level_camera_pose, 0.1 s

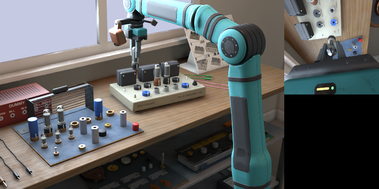R -25 508 1625, -1 100 0, 56 0 -83, 28. Camera 762, 0 40 92, 100 -1 0
R494627656499600500556500417028

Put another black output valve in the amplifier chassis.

R506625668500600500554500416000
